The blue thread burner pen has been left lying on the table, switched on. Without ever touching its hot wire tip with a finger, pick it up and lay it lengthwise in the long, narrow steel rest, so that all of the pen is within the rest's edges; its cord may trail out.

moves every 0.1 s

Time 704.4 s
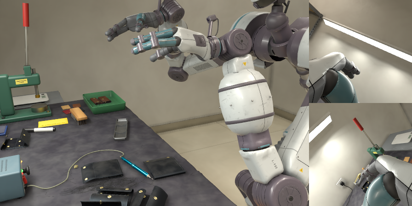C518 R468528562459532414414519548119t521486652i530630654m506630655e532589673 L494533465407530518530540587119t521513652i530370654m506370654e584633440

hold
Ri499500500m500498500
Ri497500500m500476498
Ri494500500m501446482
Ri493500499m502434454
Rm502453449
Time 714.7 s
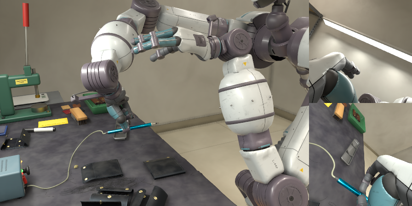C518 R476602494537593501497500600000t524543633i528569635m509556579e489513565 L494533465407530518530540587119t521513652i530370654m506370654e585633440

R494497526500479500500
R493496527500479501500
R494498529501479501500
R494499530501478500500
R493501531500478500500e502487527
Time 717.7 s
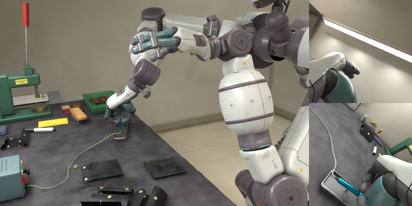C518 R461620549500596526400501497000t524543634i527569636m509556581e497524643 L494533465407531518530540587119t521513652i530370654m506370654e585633440

R500511500493501500500t500503498i501495497
R500507500496500500500
R500507500498500500500t500503499
R500506500
R500506500
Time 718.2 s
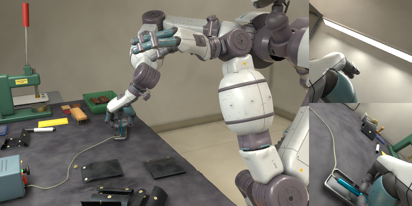C518 R461624548500598521400501497000t524542634i527569635m509556581e498528646 L494533465407531518530540587119t521513652i530370654m506370654e585633440

R500504500
R500503500
R500502500
hold
hold
Ri501496498
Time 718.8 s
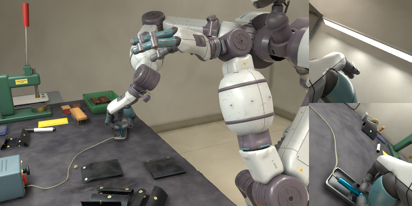C518 R461625548500598521400501497000t524542634i527569635m509556581e498529646 L494533465407530518530540587119t521513652i530370654m506370654e585633440

Rt500501499i500498499
Rt500499500i500501500
hold
Rt500499500i500501500
Rt500498500i500501500
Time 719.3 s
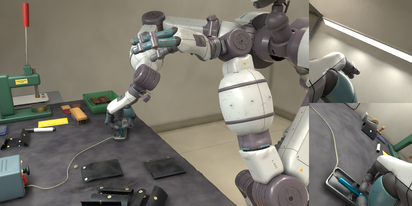C518 R461625548500598521400501497001t524541634i527570635m509556581e498528646 L494533465407530518530540587119t521513652i530370654m506370654e585633440

Rt500497500i499503500
Rt500495500i499507500m500499502
Rt500497500i499507500m500499506
Rt500499500i499506500m500500507
Rt501500500i500505501m500500507
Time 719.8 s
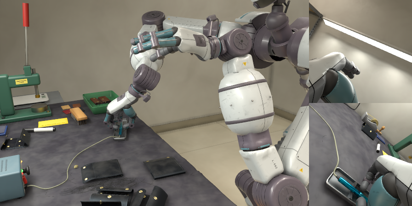C518 R461625548500598521400501497007t523538633i526576635m509555587e498528646 L494533465407530518530540587119t521513652i530370654m506370654e585633440

R500500500i499504500m500500505
R500499500m500500504
Rm500500502
R500498500i500500501
R500498500t500501500
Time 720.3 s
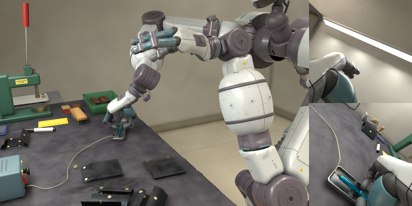C518 R461625548500598521400501497009t524538633i526580635m509555592e498528646 L494533465407531518530540587119t521513652i530370654m506370654e585633440

R500498500i500498500
R500496500
R500494500
R500490500i500499500e502492502
R500485500
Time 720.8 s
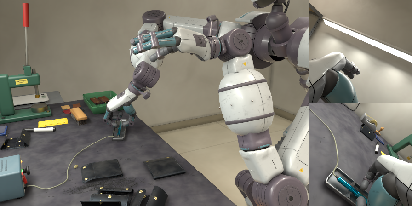C518 R461622549500598521400501497007t524539633i526578635m509555592e499527646 L494533465407531518530540587119t521513652i530370654m506370654e584633440

R501478501
R502473503
R506468509
R511465517
R515470523e520506531
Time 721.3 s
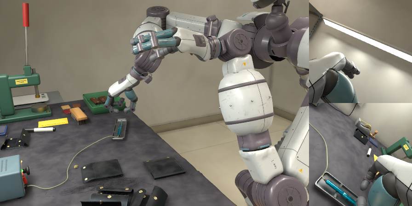C518 R464606553500598521400501497007t524539633i526578635m509555592e504522654 L494533465407530519530540587119t521513652i530370654m506370654e584633440

R517478526
R515486524
R512490519
R508495511
hold
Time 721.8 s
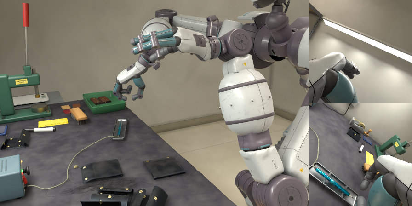C518 R471598563500598521400501497007t524539633i526578635m509555592e513526667 L494533465407530518530540587119t521513652i530370654m506370654e585633440

hold
hold
hold
R500500500
hold
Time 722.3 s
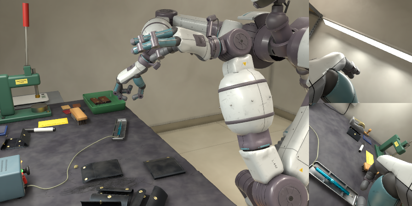C518 R471598564500598521400501497007t524539633i526578635m509555592e513526667 L494533465407530518530540587119t521513652i530370654m506370654e585633440

hold
hold
hold
hold
hold
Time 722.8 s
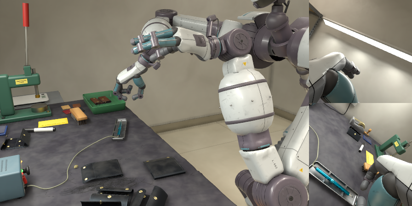C518 R471599564500598521400501497007t524539633i526578635m509555592e513526667 L494533465407530518530540587119t521513652i530370654m506370654e585633440

done
